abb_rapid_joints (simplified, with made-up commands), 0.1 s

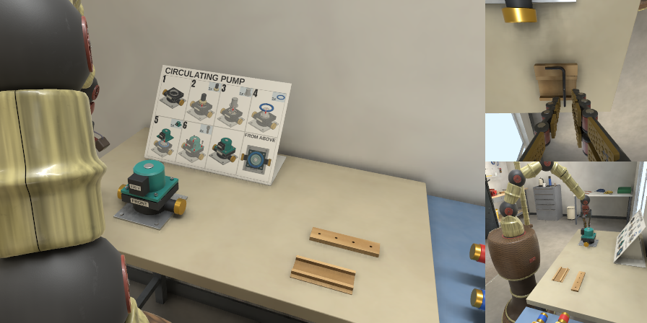R joints -54 25 32 83 27 32 -76, 366 575 65, -9 30 -95, -95 -30 -1, 20. Torso joints 260. Base. Camera -78 -266 618, 72 49 -49, 58 -81 4
MoveAbsJ [-53.9,25.1,31.8,82.8,27.4,31.7,-76.0], v10, fine, tool0;
g_MoveTo 19.6;
Set_torso [259.7];
Set_base [0.0,0.0,0.0];

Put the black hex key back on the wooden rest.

MoveAbsJ [-56.7,26.0,27.1,82.1,11.6,39.4,-64.6], v200, fine, tool0;
g_MoveTo 59.6;
